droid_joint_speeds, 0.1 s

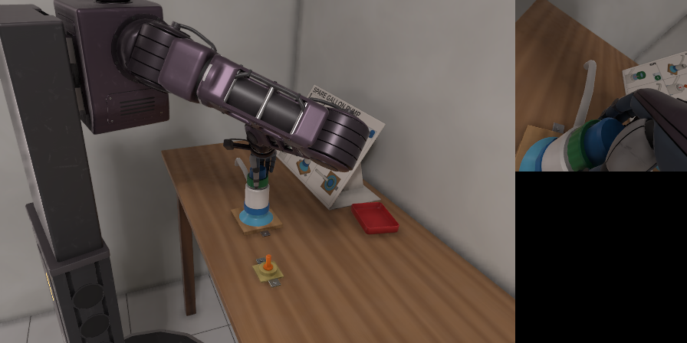R joints 63 51 -102 131 27 -49 47, 350 -56 135, 0 0 -100, 62 78 0, 49, tips 13 8 105, 18 70 105, 3 70 105, -11 65 102, -23 66 91. Torso joints 781. Base. Camera -197 -795 637, 53 71 -47, 81 -58 3

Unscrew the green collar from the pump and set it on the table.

[0.93, -0.25, -0.95, -0.45, 1.60, 1.10, -2.13, 0.57, 0.002, 0.019, 0.001, 0.000, 0.000, 0.000, 0.000, 0.000, 0.000, 0.000, 0.000, 0.000, 0.000, 0.000, 0.000, -0.001, 0.000, 0.000, 0.00]
